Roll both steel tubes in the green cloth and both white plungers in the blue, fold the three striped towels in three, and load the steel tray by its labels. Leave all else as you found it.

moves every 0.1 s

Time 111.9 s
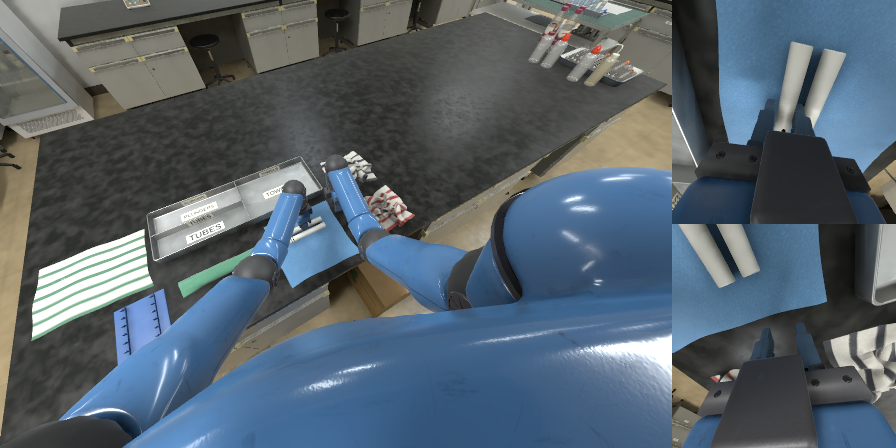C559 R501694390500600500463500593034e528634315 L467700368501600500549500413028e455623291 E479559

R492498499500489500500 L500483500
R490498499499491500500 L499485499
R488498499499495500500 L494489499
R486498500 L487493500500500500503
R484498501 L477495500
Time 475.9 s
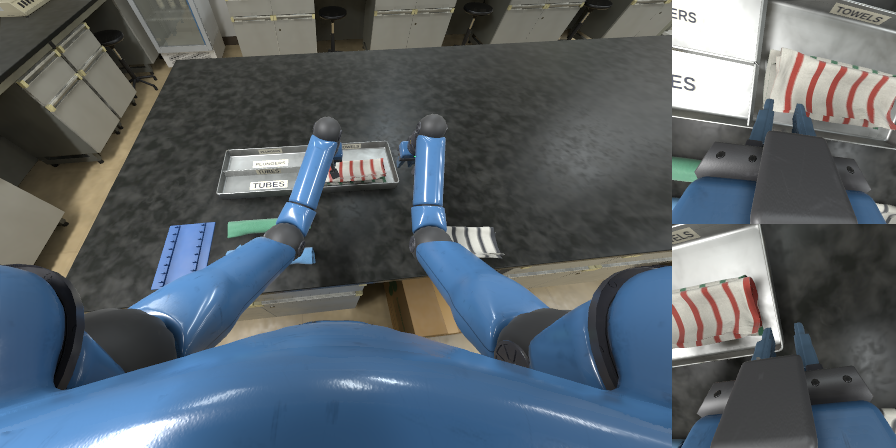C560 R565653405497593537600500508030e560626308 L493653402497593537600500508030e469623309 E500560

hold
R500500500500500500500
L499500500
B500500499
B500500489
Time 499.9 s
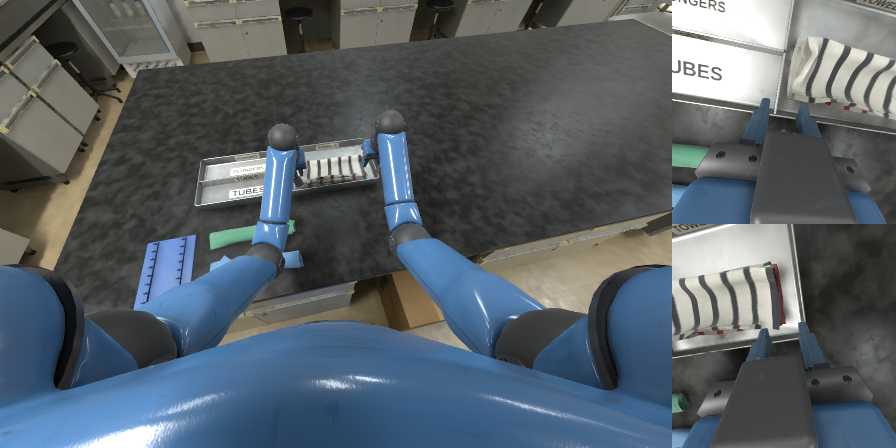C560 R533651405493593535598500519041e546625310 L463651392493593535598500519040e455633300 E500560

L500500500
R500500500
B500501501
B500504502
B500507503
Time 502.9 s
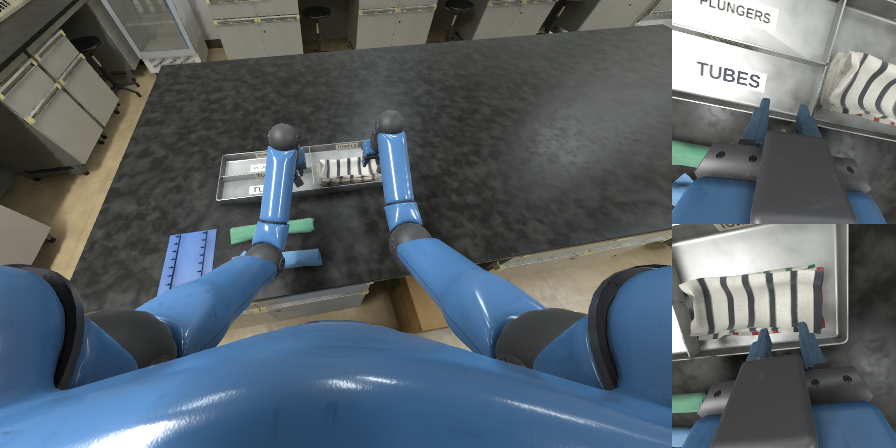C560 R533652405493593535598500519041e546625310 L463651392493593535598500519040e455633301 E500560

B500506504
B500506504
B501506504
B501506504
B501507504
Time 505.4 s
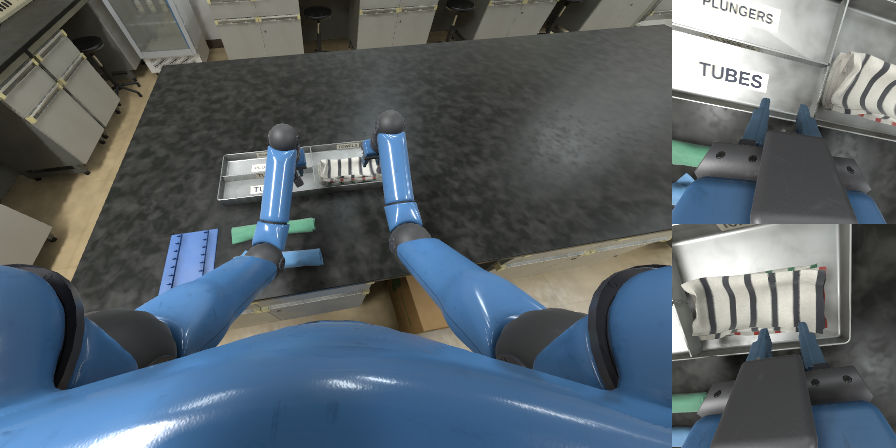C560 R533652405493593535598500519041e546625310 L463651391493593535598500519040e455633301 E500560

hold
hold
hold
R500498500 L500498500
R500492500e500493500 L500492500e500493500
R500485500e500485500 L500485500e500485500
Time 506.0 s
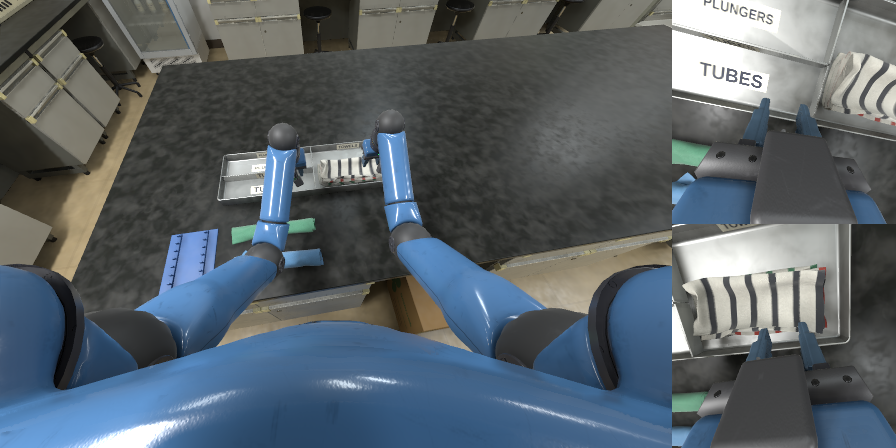C560 R533651405493593535598500519041e546624310 L463651391493593535598500519040e455633301 E500560

R500482499e500481499 L500481500e500481499
R500485499e500484499 L500485499e500484499
R500492499e500491500 L500492499e500492499
R500498500
hold
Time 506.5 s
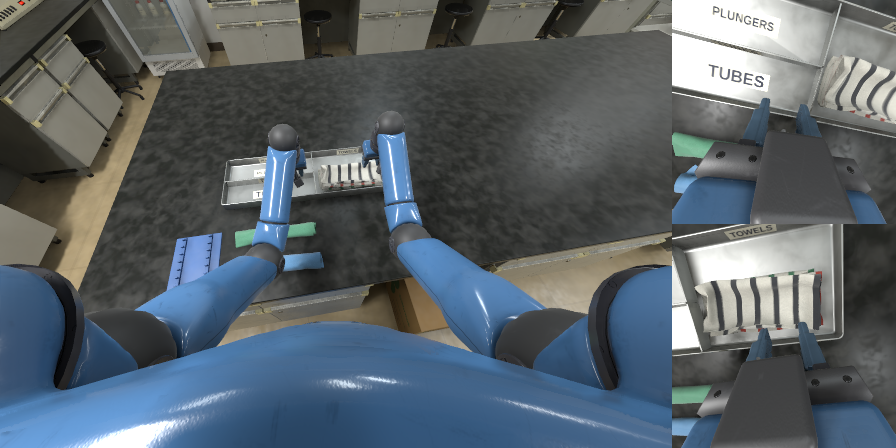C560 R533652405493593535598500519041e546625310 L463652392493593535598500519040e455633301 E500560

hold
hold
hold
B497505508
B491514523
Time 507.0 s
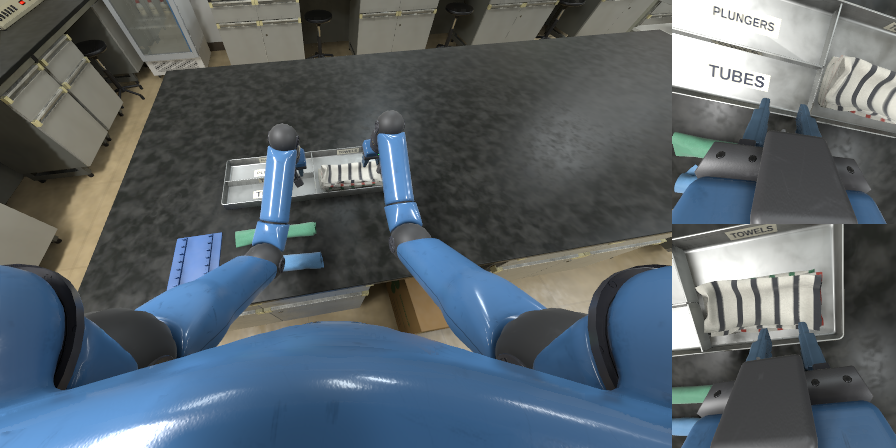C560 R532652405493593535598501519041e545625310 L462651391493593535598500519040e454633300 E500560

B486521535
B486521534
B491514521
B497509508
B500515505
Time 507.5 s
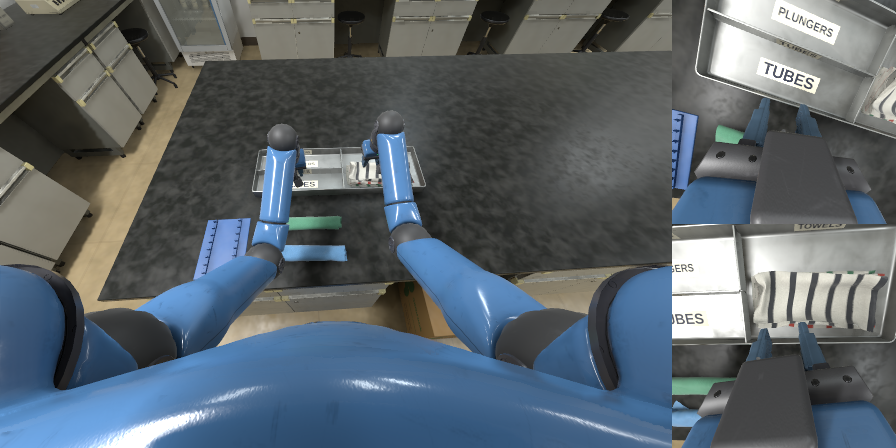C559 R534651406494593536598499519041e549625312 L464651392494593536598499519040e458633302 E500560

B501529509
B501543514
B501550518
B500549518
B499540514
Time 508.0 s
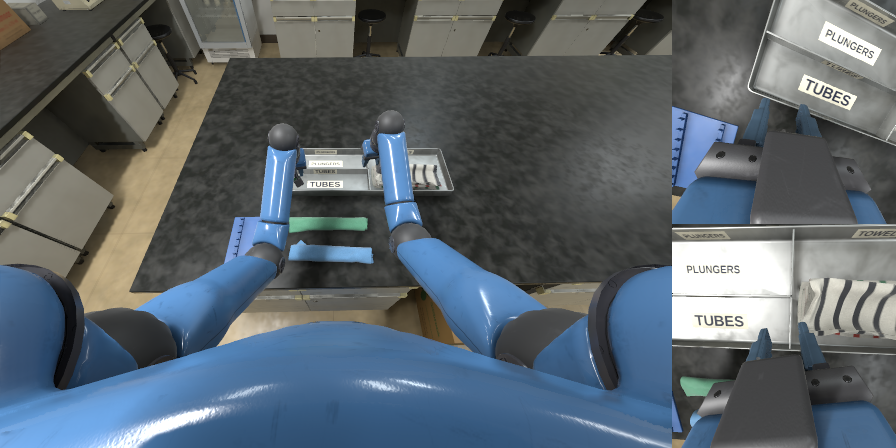C560 R534651405493593535598500519041e549625310 L464652391494593535598499519040e458633301 E500560

B499525508
hold
hold
hold
hold
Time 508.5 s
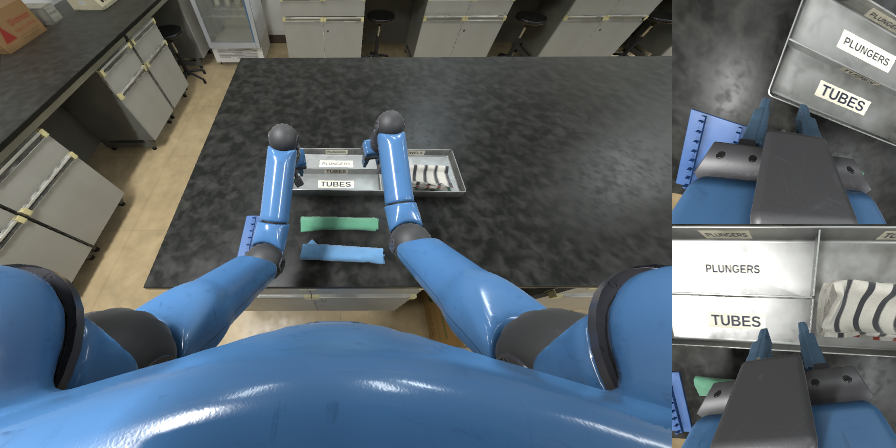C560 R532652405493593535598501519041e545625310 L462651391493593535598500519040e454633301 E500560

hold
hold
hold
hold
hold
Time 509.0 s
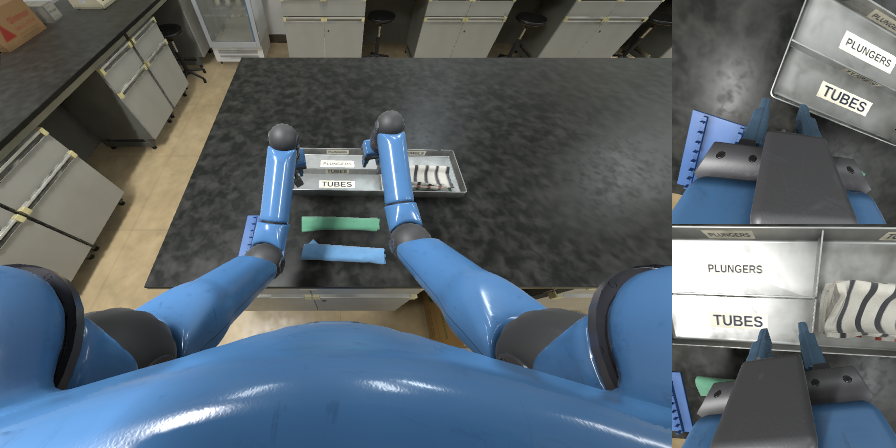C560 R533652405493593535598500519041e546625310 L463651392493593535598500519040e455633301 E500560

hold
R499500497500498499500 L501500498500504501500
R499500493500496498503 L502500496499509502503
R499501490499495497500 L504501494499512502500
R500501490499494497505 L505501493499513502505
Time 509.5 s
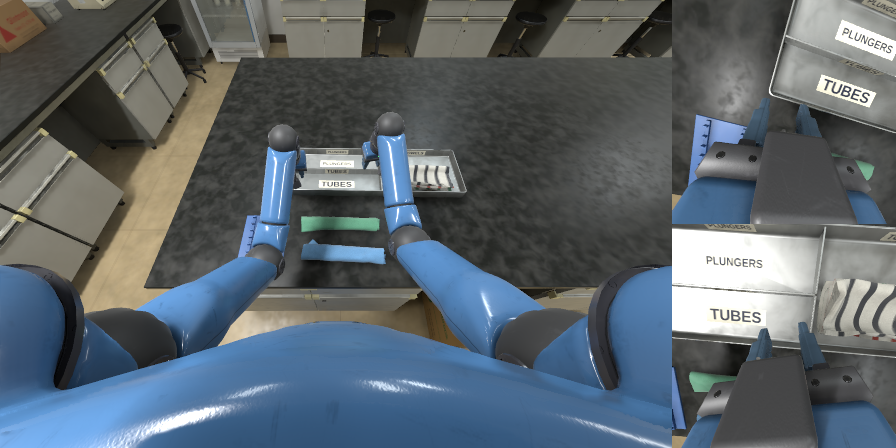C560 R533652403494594534597498524041e546626309 L464652390495594535600502508040e455634300 E500560

R500502489499493497500 L505501492499514503500
R499502488499492497500 L506502492498515503503
R499502487499492497500 L507503491498517503500
R499503486499491497505 L507503490499518503500
R498504485499490496500 L507503490499518503500
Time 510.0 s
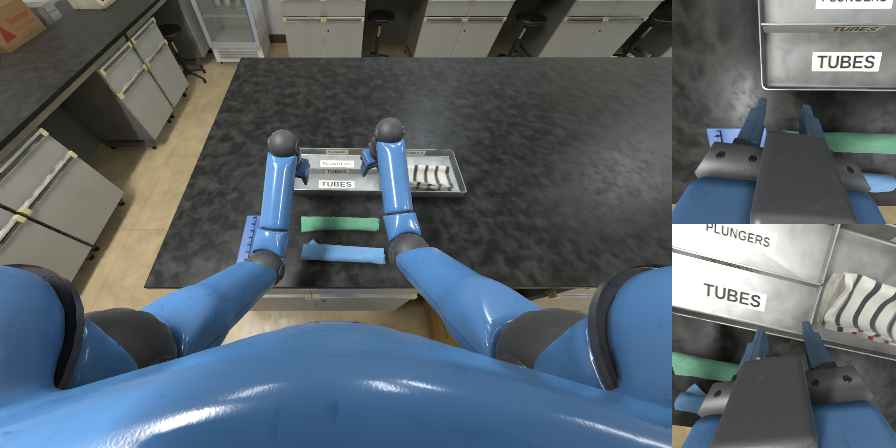C560 R532653396494595532592493539051e546629305 L467653385500594533597508477048e455636296 E500560

R498503485499490497500 L508503490498518503505
R498503484499489497500 L508504489498518503500
R498504485499489497505 L508505489498518503503
R497505484498489497500 L508505489498518503500
R497504484498489498500 L508504489499518502500
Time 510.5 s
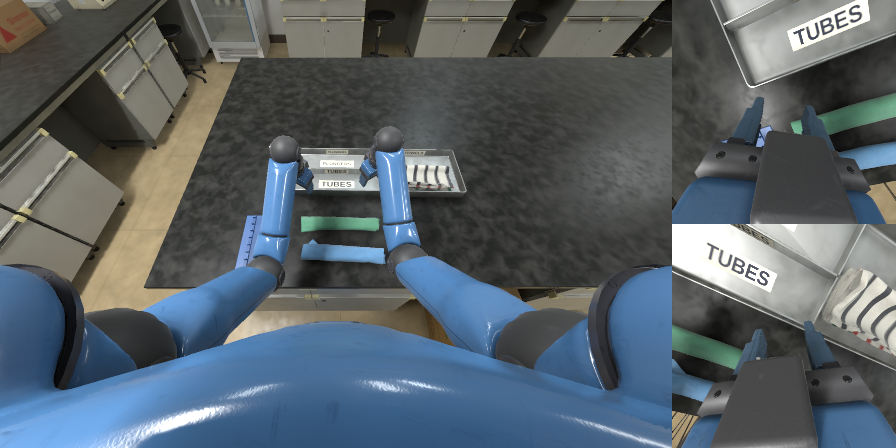C560 R531655388494596529582489557056e546634299 L471656380505596529583512445056e455638294 E500560

R497504484499488498500 L509504489499517502500
R497504485499488498505 L509505489498516502505
R497505485499488499500 L509505489498516501500
R496506484498487499503 L509506488498516501500
R496508482498486499500 L509508487498517501500
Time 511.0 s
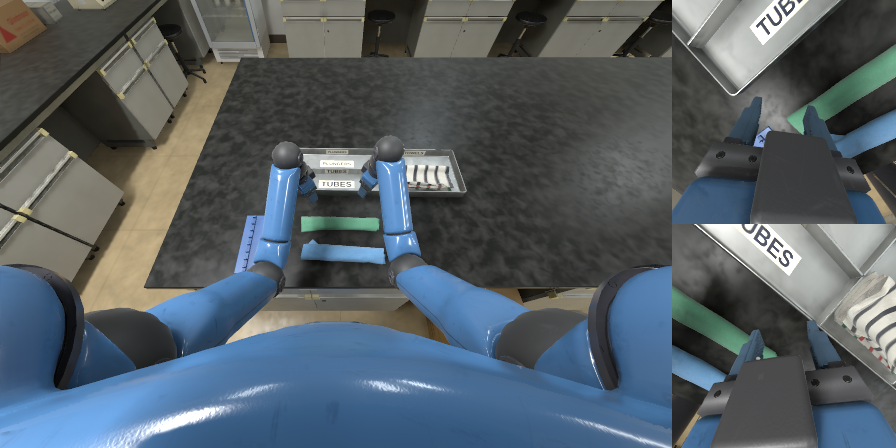C560 R529658379490596524566488574064e546637294 L476658373511597524561512422061e455639291 E500560

R494509481498484499500 L510509487498518501505
R494510480498483499500 L511510486498518501500
R494511480498483499505 L512510485498517501503
R494511480498483499500 L512511485498517501500
R494511481498482499500 L511511486499517501500
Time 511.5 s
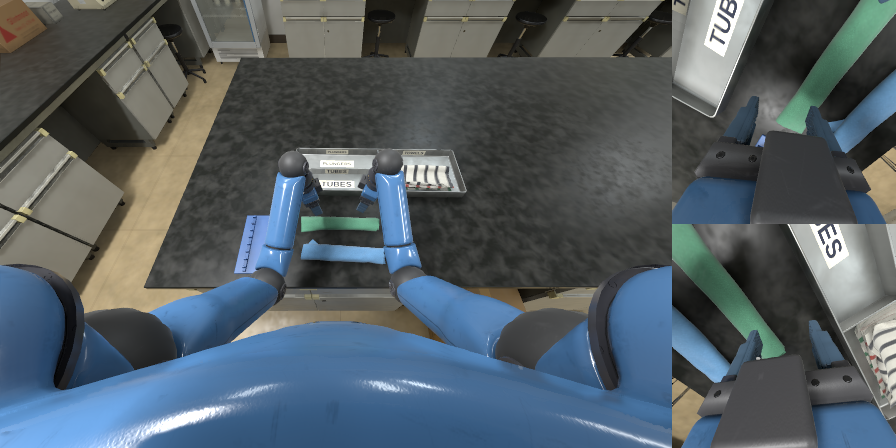C560 R526664368486597517539490592069e547641287 L482664366516598515532510406069e456641287 E500560

R493511481498483499500 L511511487499516501500
R493511482498484499504 L511510487498515501504
R495510483498485499500 L509510488498514501500
R496509486499487500500 L508509490499512501500
R496507488499489500500 L507507491499509500500
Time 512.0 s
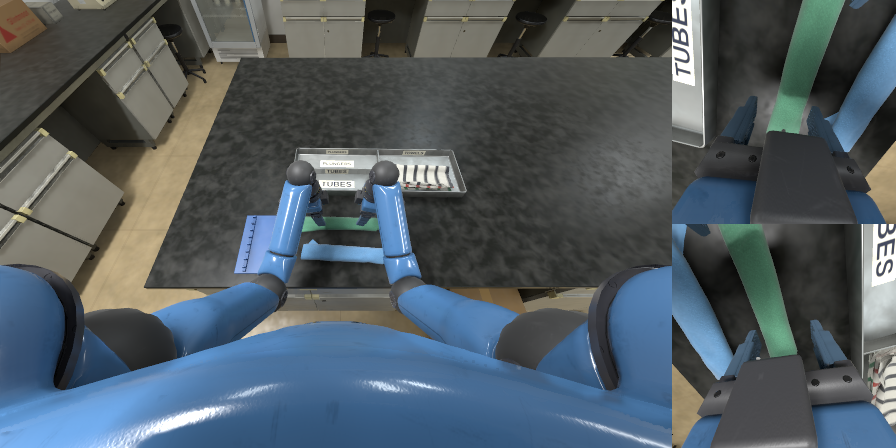C560 R523670359483598509510492599073e547644281 L488670359517598508504508400073e457643283 E500560

R497505491499492500500 L505505493499507500500
R498503495499496500500 L503503496
L501501499
hold
hold
hold
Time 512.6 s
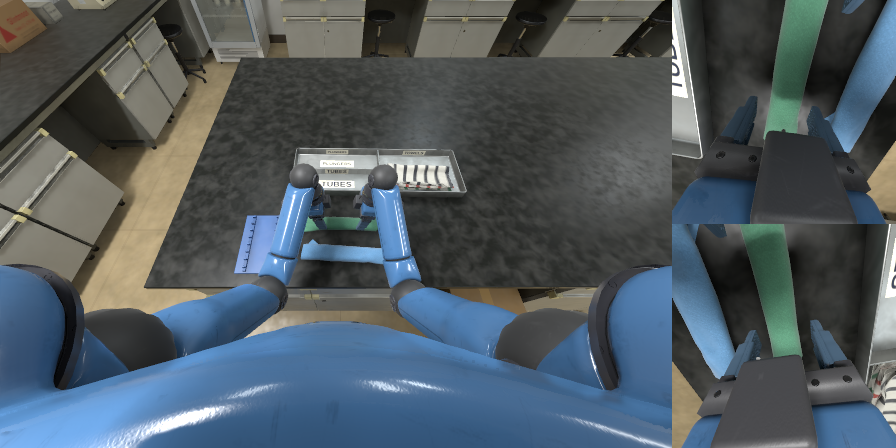C560 R522672357482598507502493600073e547644280 L489671357518598506498507400073e457643282 E500560

R501503500500500499500 L500503500499500500500
R501506500499500499500 L500507499498500501500
R500509499498500499500 L501509499498500502500
R500510499497500498500 L501510499498500502500
R501511499 L501510500498500501500
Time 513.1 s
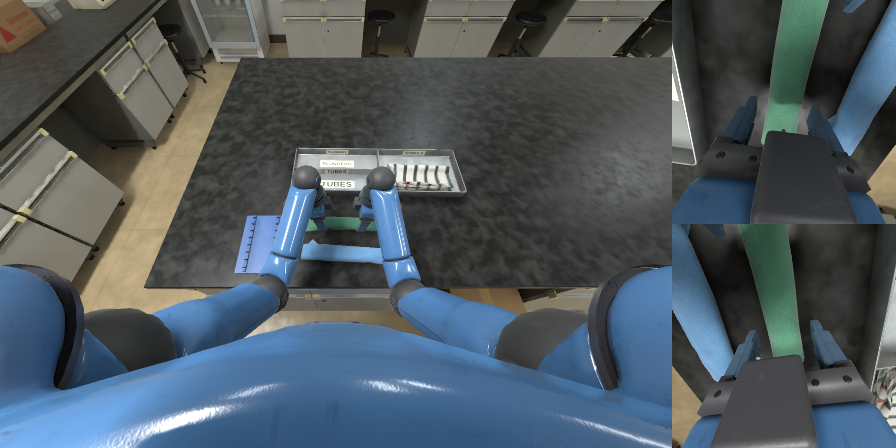C560 R522675356485599504502496600073e547644280 L489675357515599503498504400073e457643283 E500560

R501510500498500499497 L501510500498500501497
R501509500498500499497 L501509500499500501500
R500508500499500498500 L500508499499500502495
R500508499499500499500 L500508499
R501507499499500499494 L501507500499500501497
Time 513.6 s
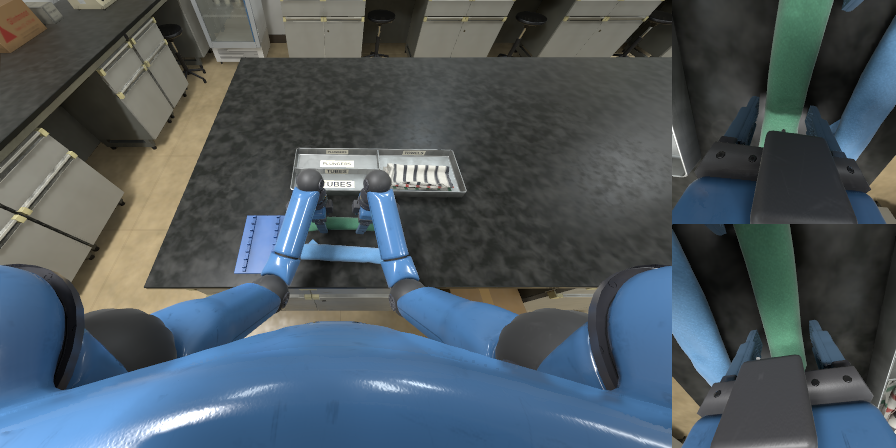C560 R522680356487599501502499600070e546644280 L490680357513599501498501400068e458643283 E500560

R501506500 L501506500
R500504500 L500504500
hold
hold
R500500500 L500500500
hold
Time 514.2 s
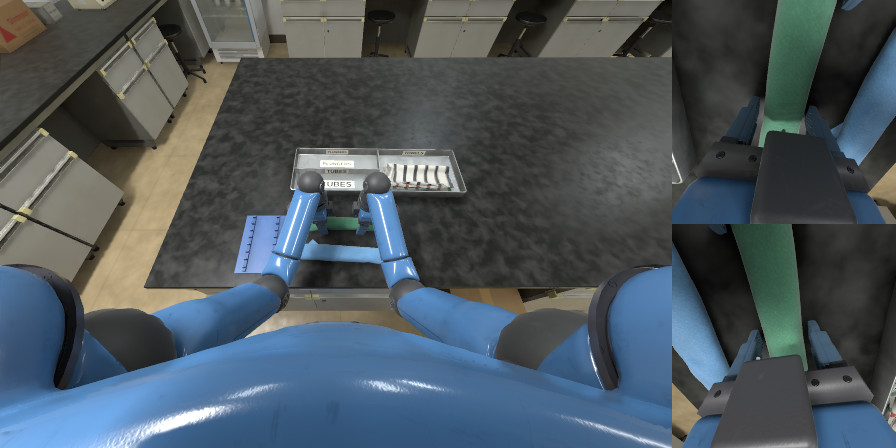C560 R522682356488599501502500600066e546644280 L490682357513599500498501400066e458643283 E500560

R500500500499500500496 L500500500499500500496
hold
hold
L500499500501500500496
R500499500501500500496
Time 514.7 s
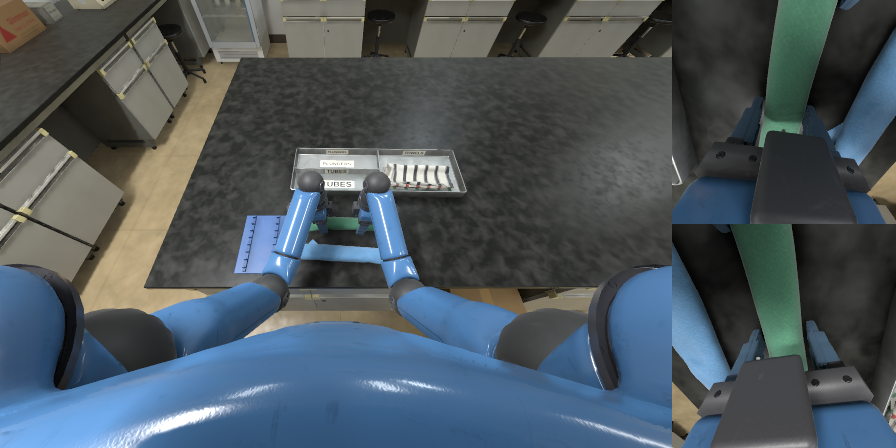C560 R522683356488599500502501600062e546644281 L490682357513599500498500400058e458643283 E500560

R500499500501500500496
hold
R500500500500500500496 L500500500500500500496
hold
R500500499499500500496 L500500499500500500496
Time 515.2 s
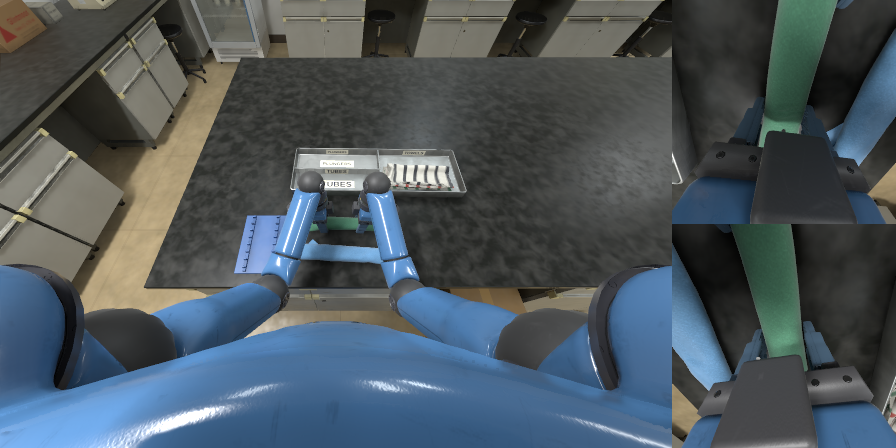C560 R522682356488599501502500600054e546644280 L490682357513599500498500400054e458643283 E500560

hold
R500499500500500500496 L500500500500500500496
hold
L500499500
R500500500500500500496 L500499500500500500496
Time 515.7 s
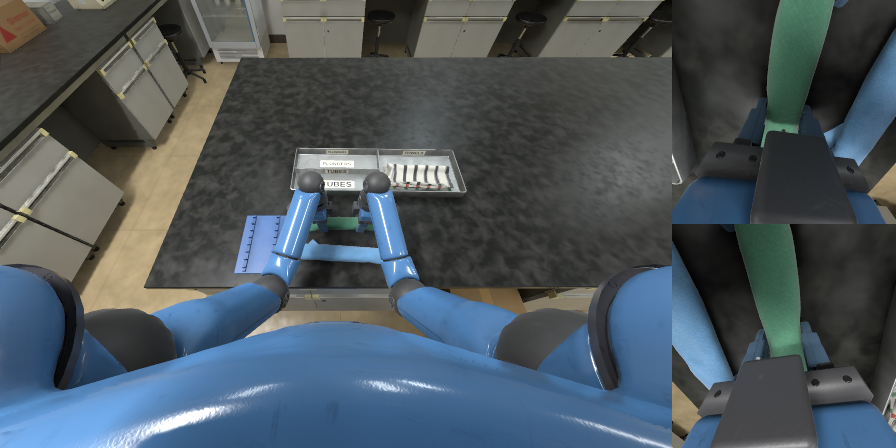C560 R522682356488599500502500600047e546644281 L490682357513599500498500400047e458643283 E500560

hold
L500500500500500500496
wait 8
R500498500 L500498500
R500496500 L500496500
R500494500501500500500 L500494500
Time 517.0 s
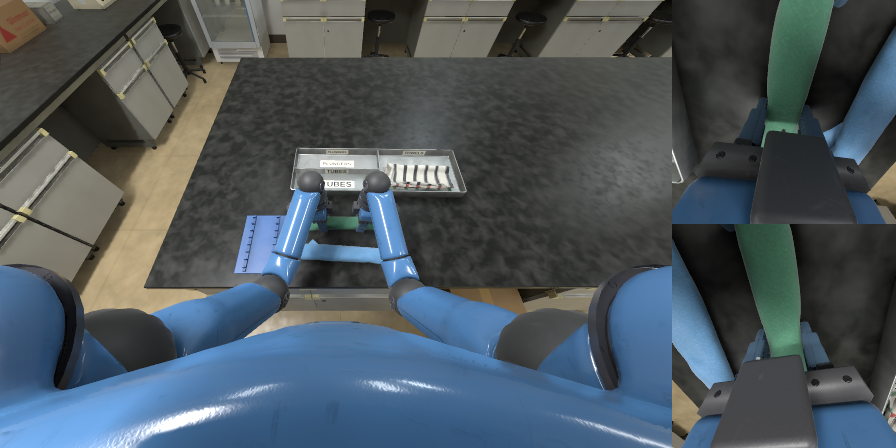C560 R522682356488599500502500600046e546644281 L490682357513599500498500400046e458643283 E500560

R500493501 L500493500
R500494501 L500493501
R500493501501500500500 L500493501
R500493501 L500493501501500500500
R500493501501500500500 L500493501
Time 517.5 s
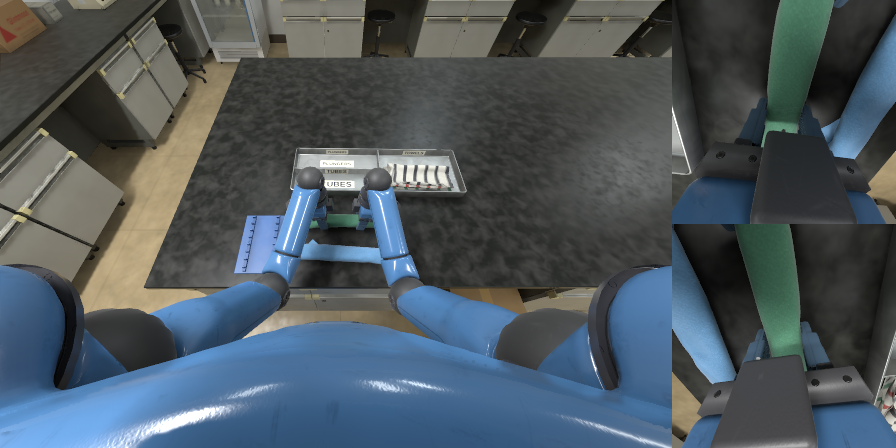C560 R522678357488599501502499600046e546644281 L490678358513599501498501400046e458642284 E500560

R500493501502500500500 L500494501501500500500
R500493501 L500493501501500500500
R499494502502500500500 L500493502502500500500
R499493502 L500493502
R499494502502500500500 L500494501501500500500
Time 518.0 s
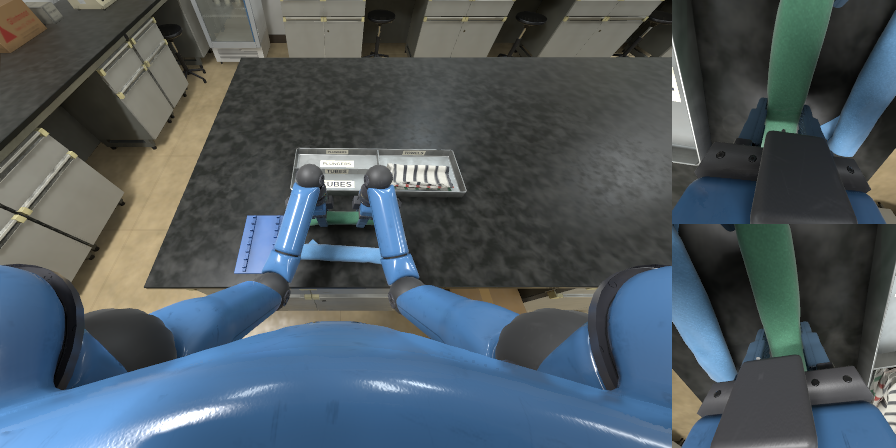C560 R522675358488599504502496600046e546643282 L490675359512599504498504400046e459642284 E500560

R500495502 L500495502501500500500
R500496501501500500500 L500496501501500500500
R500496501501500500500 L500496501501500500500
hold
hold
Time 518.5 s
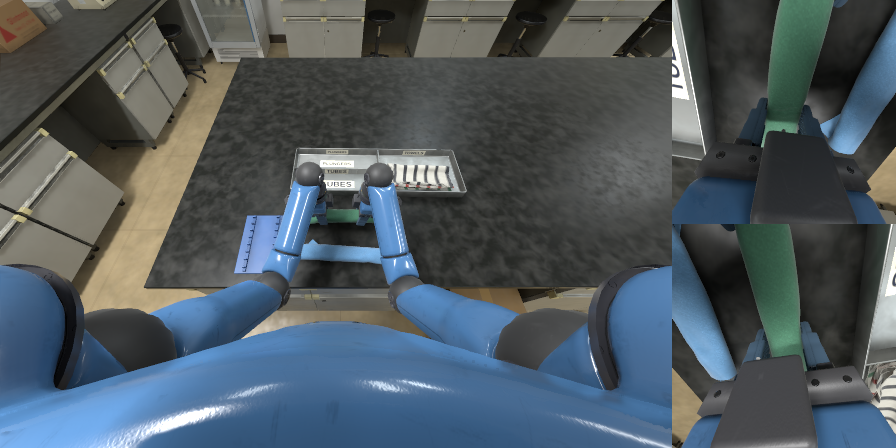C560 R522673359488599506502494600046e546643282 L490673359512599505498506400046e459642285 E500560

hold
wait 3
R499495502502500500500 L500495502502500500500
R499491505503500500500 L500491505503500500500
R499488508503500500500 L499488507503500500500
R499487510504500500500 L499487509503500500500
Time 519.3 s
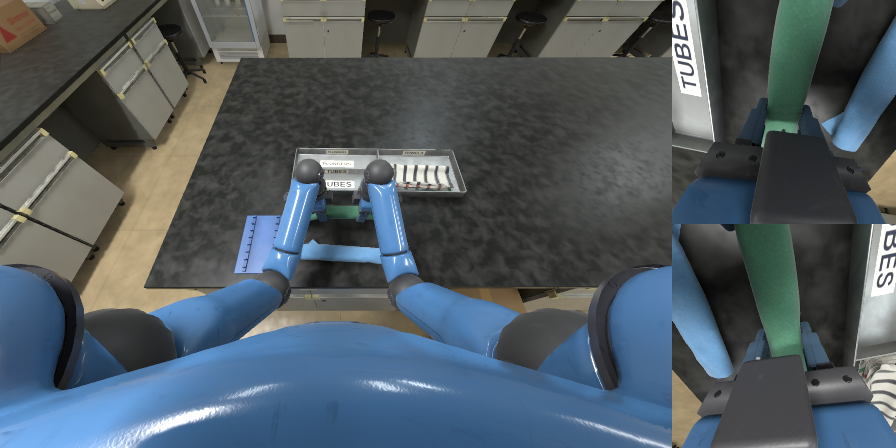C560 R522669361488599510502490600046e545643283 L489669362512599510498510401046e459641286 E500560

R499488511504500500500 L500488511503500500500
R499489511503500500500 L499489512503500500500
R499491512502500500500 L499491512
R499493513502500500500 L499493513502500499500
R499495514 L499495514
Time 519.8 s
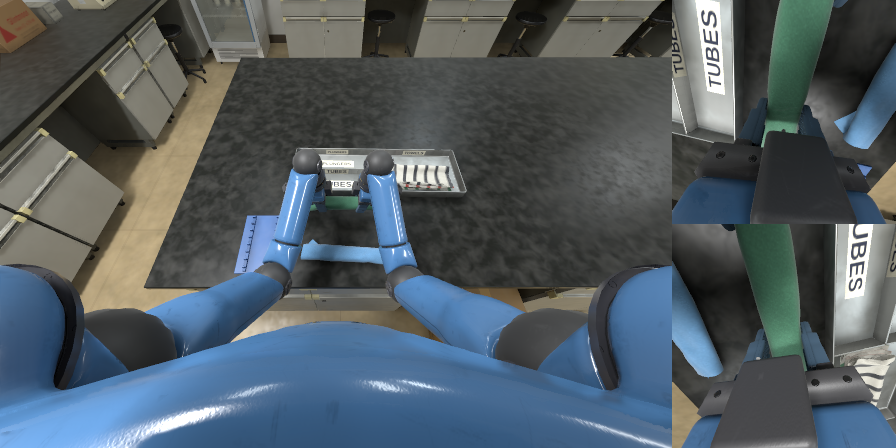C560 R522665368488598514502486599046e544640288 L489665369513598514498514401046e460639290 E500560

R498495515501500500500 L499496515501500500500
R498495517501500500500 L499495517
R498496518501500500500 L499496518
R499497518 L499496518501500500500
R499497518501500500500 L499497518
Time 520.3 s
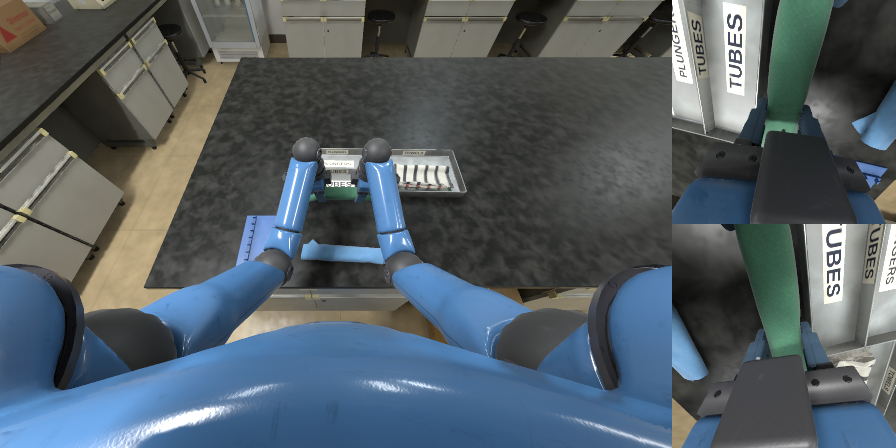C560 R521663378488598515502485599046e543636295 L488663378513598515498515401046e460635297 E500560

R498498518 L499498518
R498499518 L499499518
R499499518 L499500518
R499500518 L499500518
R499502519 L499501519
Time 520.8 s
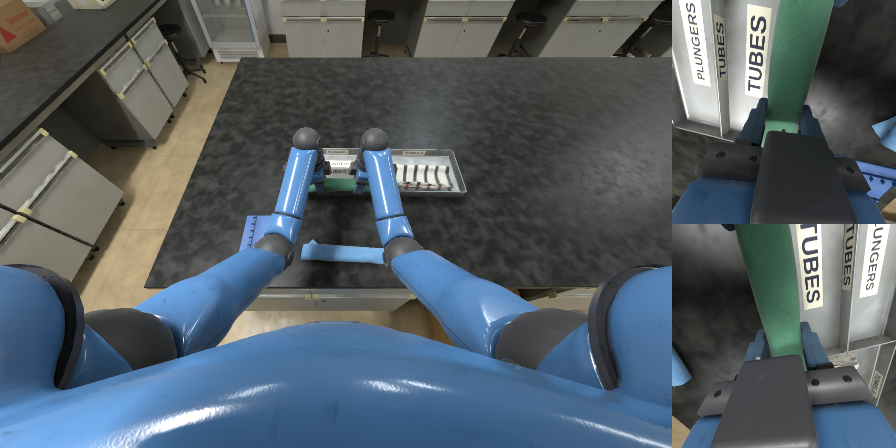C560 R520663388488598515502485599046e542630303 L488663389513598515498515401046e461629305 E500560

R499502519500500500500 L499502518499500500500
R499502517 L499503517
R499503516500500500500 L499503516
R499504513 L500503513
R500504511499500500500 L500504511499500500500
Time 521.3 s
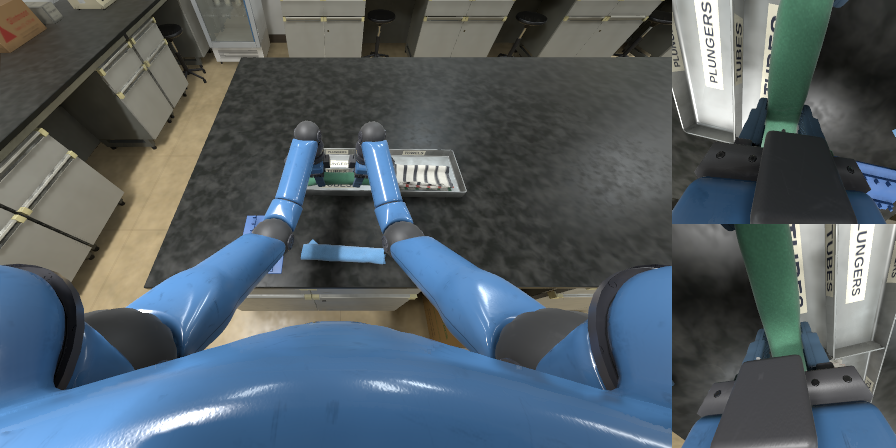C560 R520665396489598514502486599046e541623310 L487665397512598514498514401046e462622312 E500560

R500506509 L500506509
R500507508 L500507508
R500509507500500501500 L500509507
R500509506 L500509506499500500500
R500508504499500500500 L500508504
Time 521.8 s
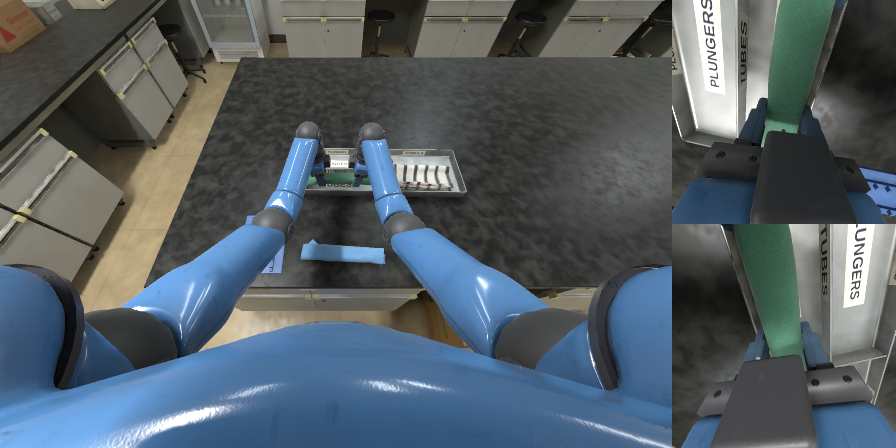C560 R520670401488598513502487599043e541619314 L487670401512599512497512401042e462617316 E500560

R500506503 L500506503
R500503501500500500496 L500504501500500500496
hold
R500500499
R500499500500500500496 L500499500500500500496
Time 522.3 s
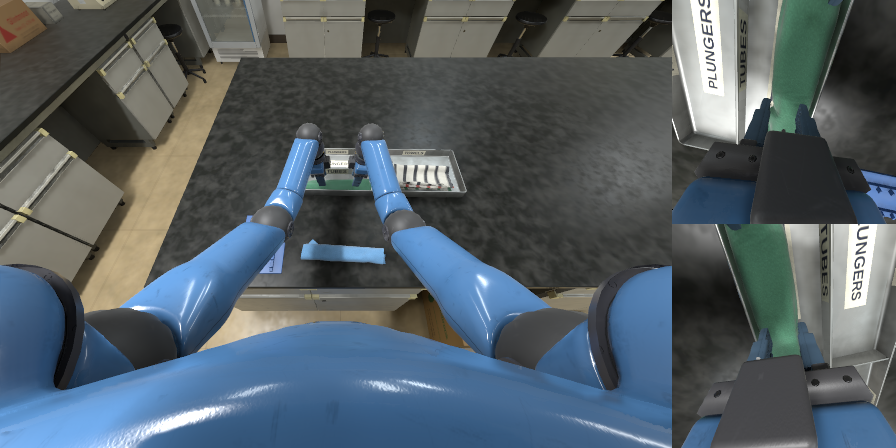C560 R520671401488598512502488599035e541618315 L487672402512599512498512401034e462615317 E500560

hold
R500500500500500500496 L500500500500500500496
hold
R500500499500500500496 L500500499500500500496
hold
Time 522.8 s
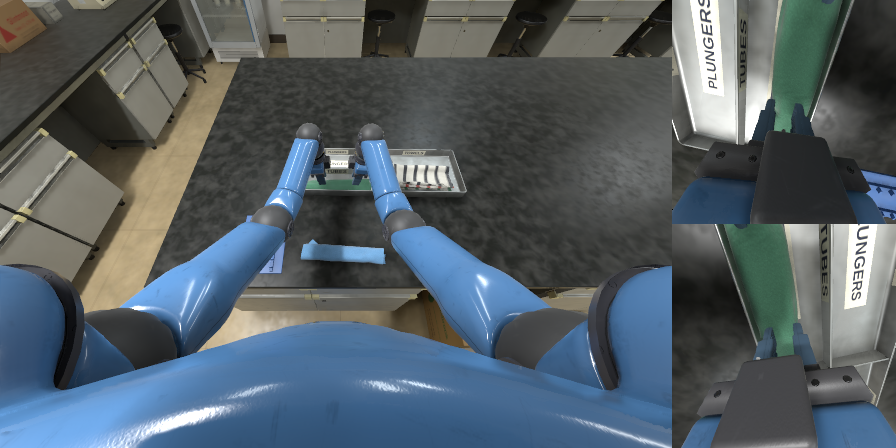C560 R520671401488598512502488599027e541618316 L487672402512599512498512401026e462615317 E500560

R500499500500500500496 L500499500500500500496
R500499500 L500499500
R500499500500500500496 L500499500500500500496
hold
R500500499500500500496 L500500500500500500496
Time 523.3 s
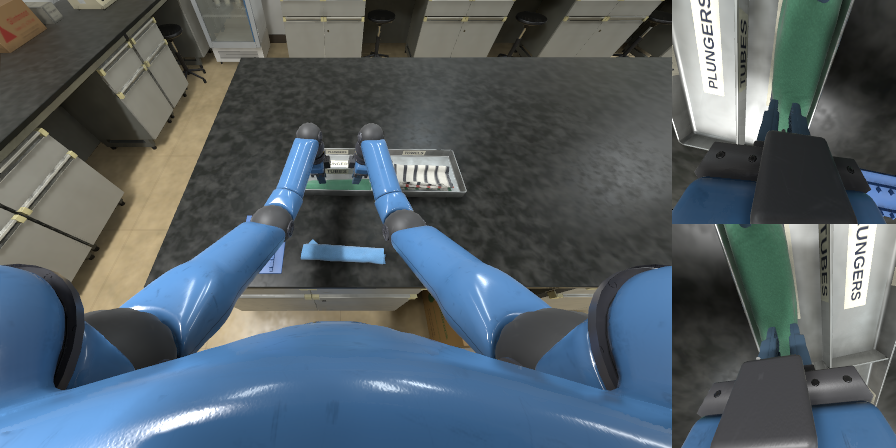C560 R520671401488598512502488599015e541618316 L487672402512599512498512401014e462615317 E500560

hold
R500500500500500500496 L500499499500500500496
L500499499
R500499500500500500497 L500500500500500500497
L500500500
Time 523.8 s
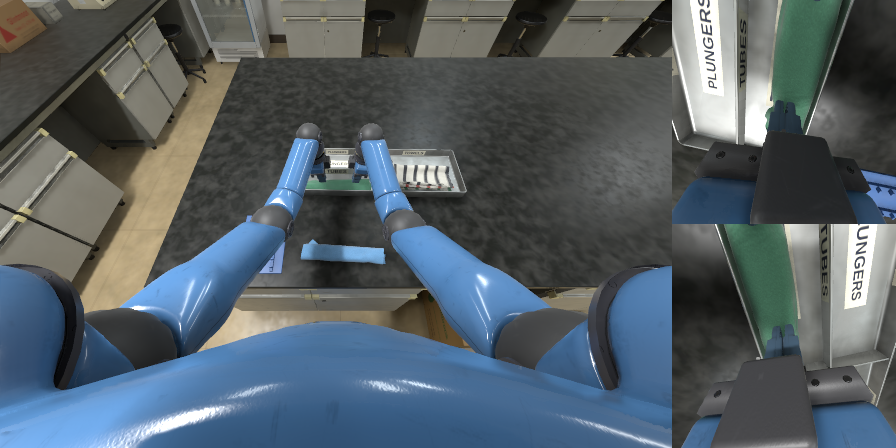C560 R520671401488599512502488599005e541618316 L487672402512599512498512401004e462615317 E500560

R500499500500500500508 L500499500500500500509
R500497499 L499497499
R501495499501500500525 L499495499501500499526
R502494499501500501500 L498493499
R502492499501500501522 L498492499501500499522
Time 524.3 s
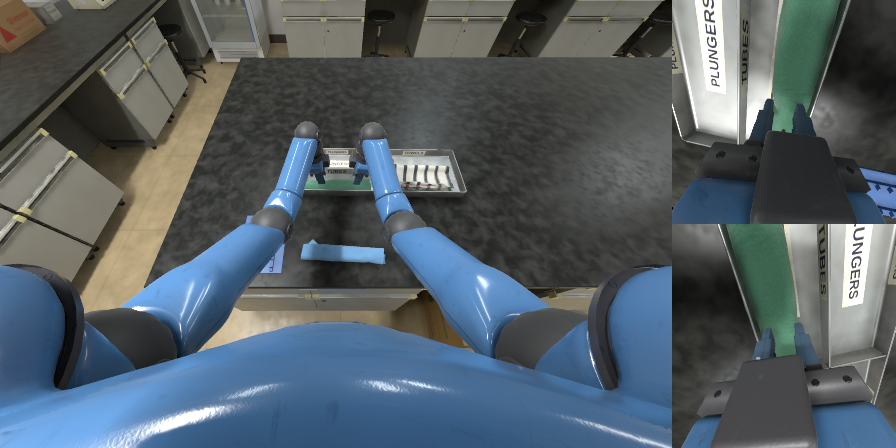C560 R521669401487598513502487599037e542619315 L487669402513598513498513401036e462616317 E500560

R502491499501500501500 L498491499501500499500
R503491498501500501512 L497491498501500499513
R504491497502500501500 L497490497502500499500
R504490496502500501511 L497489496502500499510
R505489496502499501500 L496489496502500498500
